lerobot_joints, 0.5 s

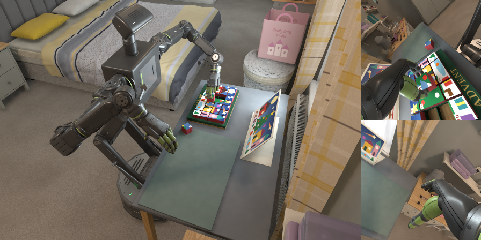R joints 99 94 -59 120 -87 91 -153, 351 -409 1177, 0 0 -100, 100 0 0, 96, tips 15 -12 123, 21 106 124, 4 106 125, -13 107 122, -28 104 102. L joints 57 84 -79 110 122 -52 -82, 344 299 878, 8 -8 -99, -4 100 -8, 41, tips 15 -18 124, 24 -74 125, 6 -74 125, -10 -43 56, -22 -42 51. Torso joints 434. Base. Camera 692 -1000 1909, -29 67 -68, 93 36 -4
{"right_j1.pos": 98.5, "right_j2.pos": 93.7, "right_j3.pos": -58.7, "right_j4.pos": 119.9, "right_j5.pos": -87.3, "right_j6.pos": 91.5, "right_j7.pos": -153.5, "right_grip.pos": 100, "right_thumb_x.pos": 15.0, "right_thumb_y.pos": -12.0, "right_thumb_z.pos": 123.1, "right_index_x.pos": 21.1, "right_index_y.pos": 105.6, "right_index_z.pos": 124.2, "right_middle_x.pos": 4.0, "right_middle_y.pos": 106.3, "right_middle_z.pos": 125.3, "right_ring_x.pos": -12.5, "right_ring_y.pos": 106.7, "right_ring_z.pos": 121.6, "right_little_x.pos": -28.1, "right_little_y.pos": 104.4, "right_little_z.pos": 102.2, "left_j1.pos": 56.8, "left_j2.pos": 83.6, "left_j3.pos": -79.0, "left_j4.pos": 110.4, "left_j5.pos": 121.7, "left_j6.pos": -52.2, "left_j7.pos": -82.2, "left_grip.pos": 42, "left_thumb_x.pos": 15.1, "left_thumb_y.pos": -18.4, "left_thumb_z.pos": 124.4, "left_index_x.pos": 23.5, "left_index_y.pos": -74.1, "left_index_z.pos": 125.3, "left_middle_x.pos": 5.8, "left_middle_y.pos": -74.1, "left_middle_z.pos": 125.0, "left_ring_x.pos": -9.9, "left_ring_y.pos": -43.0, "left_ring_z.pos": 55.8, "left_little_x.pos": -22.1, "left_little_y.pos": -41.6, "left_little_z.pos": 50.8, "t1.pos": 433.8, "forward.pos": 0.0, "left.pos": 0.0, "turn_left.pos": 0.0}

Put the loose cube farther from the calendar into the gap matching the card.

{"right_j1.pos": 98.6, "right_j2.pos": 93.7, "right_j3.pos": -58.7, "right_j4.pos": 119.9, "right_j5.pos": -87.4, "right_j6.pos": 91.5, "right_j7.pos": -153.5, "right_grip.pos": 100, "right_thumb_x.pos": 14.9, "right_thumb_y.pos": -12.0, "right_thumb_z.pos": 123.1, "right_index_x.pos": 21.1, "right_index_y.pos": 105.6, "right_index_z.pos": 124.3, "right_middle_x.pos": 3.9, "right_middle_y.pos": 106.3, "right_middle_z.pos": 125.3, "right_ring_x.pos": -12.6, "right_ring_y.pos": 106.7, "right_ring_z.pos": 121.6, "right_little_x.pos": -28.2, "right_little_y.pos": 104.3, "right_little_z.pos": 102.2, "left_j1.pos": 53.7, "left_j2.pos": 86.7, "left_j3.pos": -77.5, "left_j4.pos": 96.6, "left_j5.pos": 131.9, "left_j6.pos": -62.2, "left_j7.pos": -102.8, "left_grip.pos": 27, "left_thumb_x.pos": 15.9, "left_thumb_y.pos": -31.7, "left_thumb_z.pos": 122.1, "left_index_x.pos": 22.8, "left_index_y.pos": -66.7, "left_index_z.pos": 124.1, "left_middle_x.pos": 6.4, "left_middle_y.pos": -67.7, "left_middle_z.pos": 123.7, "left_ring_x.pos": -10.0, "left_ring_y.pos": -42.4, "left_ring_z.pos": 56.2, "left_little_x.pos": -21.8, "left_little_y.pos": -41.6, "left_little_z.pos": 50.7, "t1.pos": 433.8, "forward.pos": 0.0, "left.pos": 0.0, "turn_left.pos": 0.0}
